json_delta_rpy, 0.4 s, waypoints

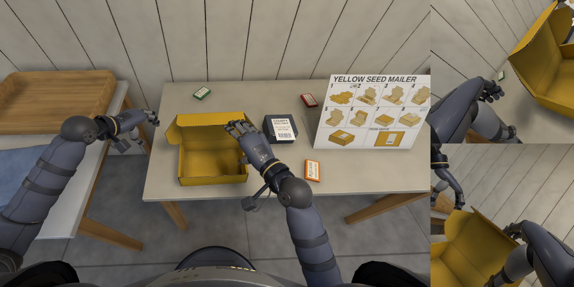R 449 -56 214, 61 35 -71, 61 35 71, 96, tips 15 -12 123, 21 105 124, 4 106 126, -12 106 121, -28 104 102. L 524 227 178, 22 -13 -97, -84 48 -26, 63, tips 15 -8 125, 21 -86 125, 4 -86 126, -12 -86 121, -28 -88 109. Base. Head 0 55. Camera 122 1 685, 58 0 -82, 0 -100 0

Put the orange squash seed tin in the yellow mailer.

{"right": {"position": {"x": -4.1, "y": -91.9, "z": -20.8}, "rotation": {"roll": -12.9, "pitch": 20.3, "yaw": 21.8}, "grip": 0.88, "thumb": {"thumb_x": 0.1, "thumb_y": 12.3, "thumb_z": 1.4}, "index": {"index_x": 0.0, "index_y": -12.7, "index_z": 1.0}, "middle": {"middle_x": -0.5, "middle_y": -1.5, "middle_z": -0.2}, "ring": {"ring_x": 0.0, "ring_y": -12.6, "ring_z": 0.0}, "little": {"little_x": 1.0, "little_y": -8.8, "little_z": 4.9}}, "left": {"position": {"x": 0.4, "y": -0.3, "z": -0.4}, "rotation": {"roll": 0.0, "pitch": 0.1, "yaw": 0.0}, "thumb": {"thumb_x": 0.0, "thumb_y": 0.2, "thumb_z": 0.0}, "index": {"index_x": 0.0, "index_y": -0.1, "index_z": 0.0}, "ring": {"ring_x": 0.0, "ring_y": 0.1, "ring_z": 0.0}, "little": {"little_x": -0.1, "little_y": 0.0, "little_z": 0.0}}}
